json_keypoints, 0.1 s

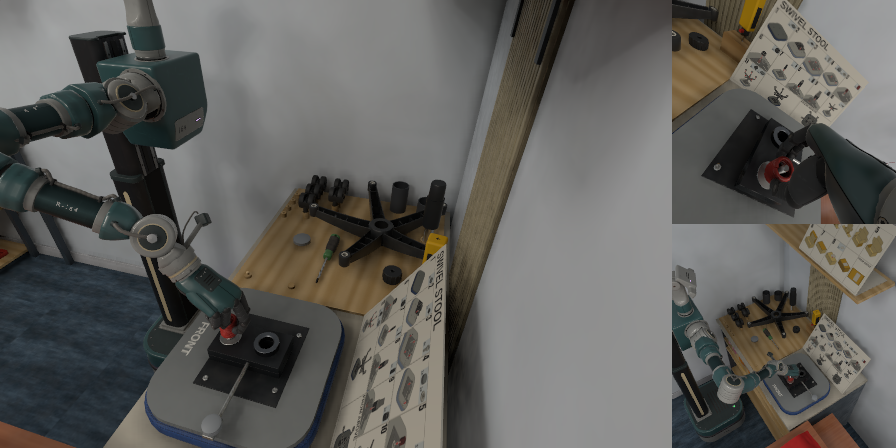R 426 -423 853, 0 0 -100, 100 -9 0, 28, tips 15 25 124, 24 66 125, 6 68 125, -10 42 56, -22 42 51. Base. Camera 741 -842 1429, -20 80 -57, 97 25 2
{"arm": {"points": [425.3, -422.9, 972.6, 401.8, -421.0, 852.5, 449.2, -425.3, 852.6], "thumb": [15.0, 24.6, 124.3], "index": [24.1, 66.4, 125.5], "middle": [6.0, 67.9, 125.2], "ring": [-10.0, 42.5, 56.0], "little": [-21.7, 41.6, 50.9]}, "base": [0.0, 0.0, 0.000]}

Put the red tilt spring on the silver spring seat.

{"arm": {"points": [424.2, -422.7, 972.3, 407.9, -421.6, 852.2, 441.0, -424.6, 852.3], "thumb": [16.1, 40.9, 119.9], "index": [22.8, 58.2, 123.4], "middle": [5.5, 59.2, 122.2], "ring": [-10.5, 42.0, 56.2], "little": [-21.3, 41.6, 50.8]}, "base": [-0.1, -0.1, 0.000]}
